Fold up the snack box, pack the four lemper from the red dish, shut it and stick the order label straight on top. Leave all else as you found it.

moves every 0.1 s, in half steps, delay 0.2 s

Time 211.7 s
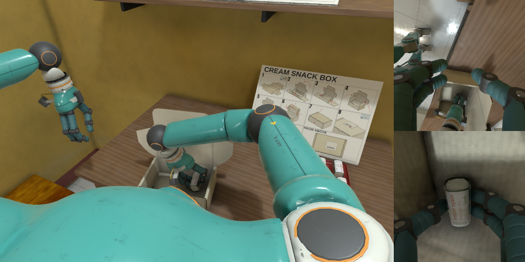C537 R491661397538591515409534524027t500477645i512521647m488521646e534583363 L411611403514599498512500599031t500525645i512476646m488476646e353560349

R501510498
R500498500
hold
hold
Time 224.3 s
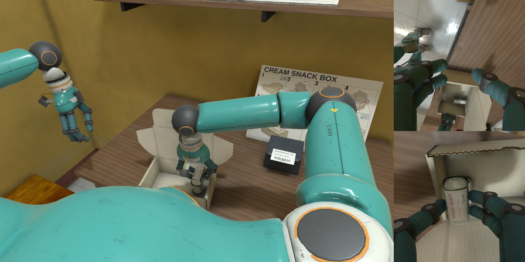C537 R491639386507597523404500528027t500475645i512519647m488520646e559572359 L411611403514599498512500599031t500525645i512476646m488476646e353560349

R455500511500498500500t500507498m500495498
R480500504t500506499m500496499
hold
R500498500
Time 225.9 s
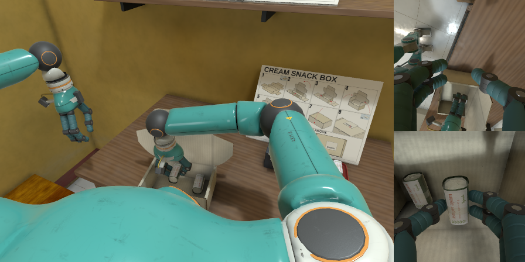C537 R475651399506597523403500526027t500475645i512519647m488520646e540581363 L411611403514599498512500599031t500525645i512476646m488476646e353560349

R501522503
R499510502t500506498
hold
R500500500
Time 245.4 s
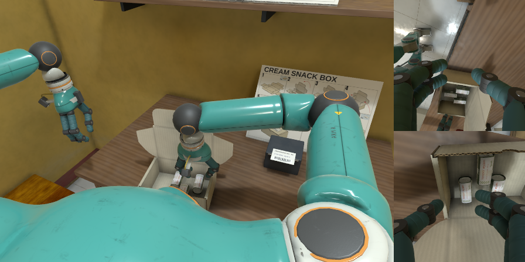C537 R497637384506597524403500526042t500470645i512529646m488529646e566572356 L411611403514599498512500599031t500525645i512476646m488476646e353560349

R602494501
R603494505
R605496507500502500500
R603498513
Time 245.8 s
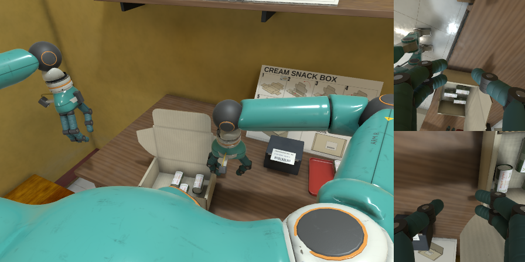C537 R519636384506597524403500526042t500470645i512529646m488529646e585569343 L411611403514599498512500599031t500525645i512476646m488476646e353560349

R603500518498504499500
R602500521498504499500
R602500523500504500500e531484449
R602500523500504500500e527484454
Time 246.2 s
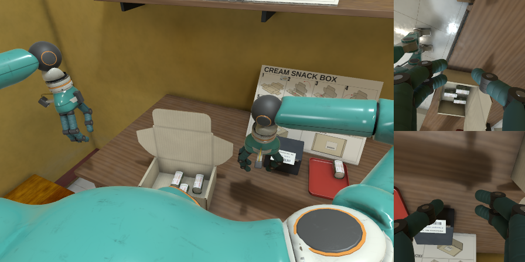C537 R542635387506597523404500527042t500470645i512529646m488529646e597567329 L411611403514599498512500599031t500525645i512476646m488476646e353560348

R602500523500504500500e521488458
R602502521500504500500
R602496523
R602504521500504500500
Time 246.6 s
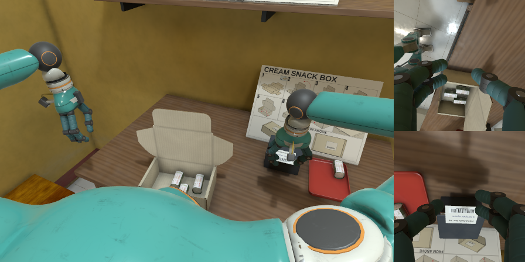C537 R564635392507597523405500530042t500470645i512529646m488529646e603564319 L411611403514599498512500599031t500525645i512476646m488476646e353560349

R602502523
R602500523500504500500
R602498523501504498500
R598500522501504498500
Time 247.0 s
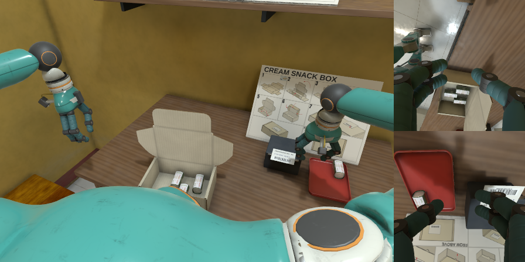C537 R586635397507597523405499532042t500470645i512529646m488529646e606564314 L411611403514599498512500599031t500525645i512476646m488476646e353560349

R592502520501504498500
R571500516e496502511
R547500510500502500500
R524498505
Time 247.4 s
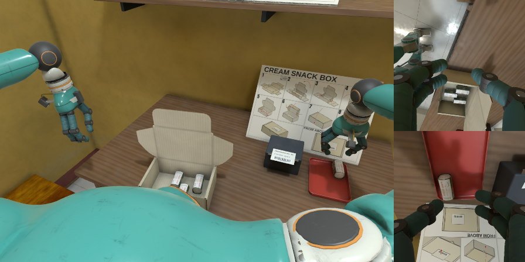C537 R607635401508597522406500535042t500470645i512529646m488529646e606566315 L411611403514599498512500599031t500525645i512476646m488476646e353560349

hold
hold
hold
R501516503
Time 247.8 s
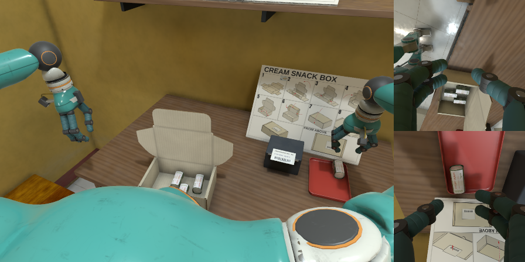C537 R614635403508597522406499535042t500470645i512529646m488529646e605566316 L411610403514599498512500599031t500525645i512476646m488476646e353560349

R505532506501498498500
R506556508501496498500
R507572511502494501500
R507578511
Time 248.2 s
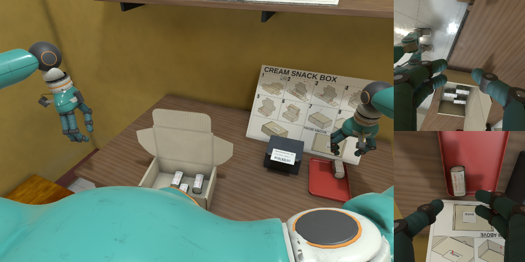C537 R614640403509597523406500535042t500470645i512529646m488529646e605568317 L411611403514599498512500599031t500525645i512476646m488476646e353560349

R507572513501496498500
R505560512501498498500
R503546509
R503530505
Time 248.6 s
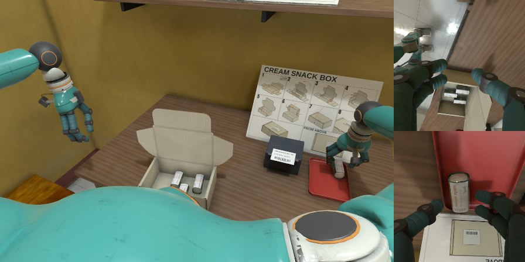C537 R616656406508597523405500531042t500470645i512529646m488529646e603576321 L411611403514599498512500599031t500525645i512476646m488476646e353560349

R501516504
R499508502
hold
hold
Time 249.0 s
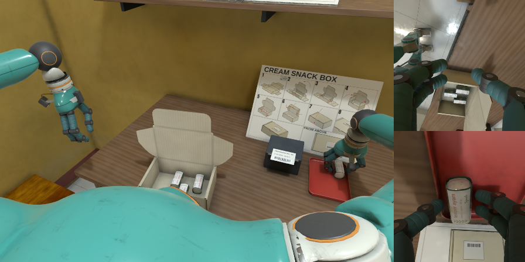C537 R616661407508597523405500532042t500470645i512529646m488529646e601580323 L411611403514599498512500599031t500525645i512476646m488476646e353560349

hold
Rt500505500i500495500m500496500
hold
Rt500505500m500496500
Rt500499500i500495500m500496500
Ri500495500m500496500
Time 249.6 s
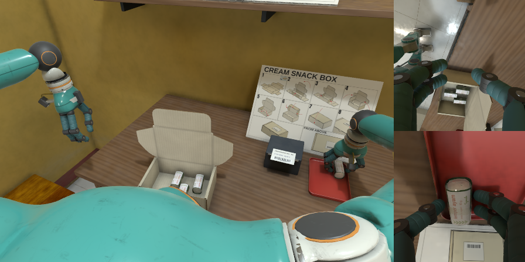C537 R616661407508597523405500532036t500472646i512526646m488526646e601581323 L411611403514599498512500599031t500525645i512476646m488476646e353560349

Ri500495500m500496500
Ri500495500m500496500
Ri500495500m500496500
Ri500495500m500496500
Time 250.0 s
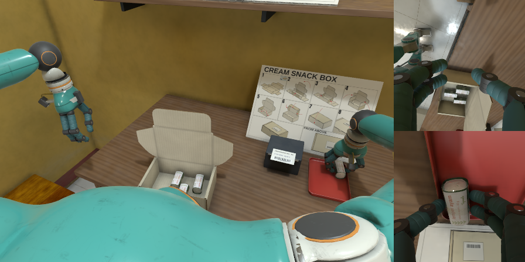C537 R616661407508597523405500532032t500472646i512521646m488522646e601581323 L411611403514599498512500599031t500525645i512476646m488476646e353560349

Ri500501500m500496500
Ri500501500m500495500
Rt500503499i500497499m500499499
Rt500507498i500494498m500497498
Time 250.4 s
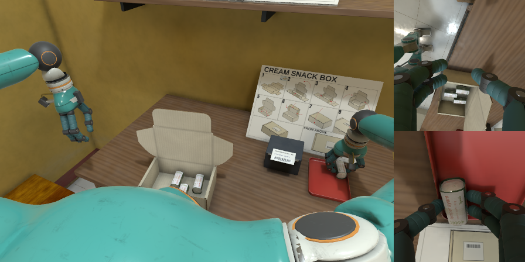C537 R616661407508597523405500532030t500471646i512517647m488518647e601581323 L411611403514599498512500599031t500525645i512476646m488476646e353560349

Rt500510498i500492498m500495498
hold
hold
Rm500494498
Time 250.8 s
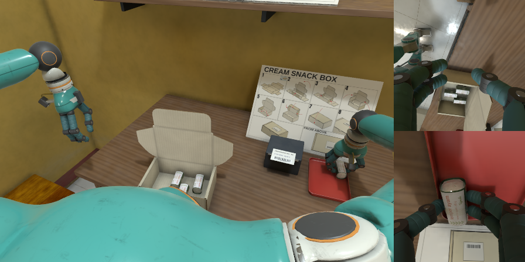C537 R616661407508597523405500532027t500473645i512517646m488518646e601581323 L411611403514599498512500599031t500525645i512476646m488476646e353560349

hold
R500496500
R500492500
R500476500
R501454498e506470495
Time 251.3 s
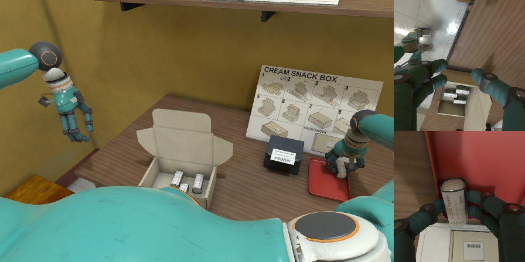C537 R616661407508597523405500532027t500473645i512516647m488518646e601581323 L411611403514599498512500599031t500525645i512476646m488476646e353560349

R501432498499500502500
R501416496
R499422497
R499438497
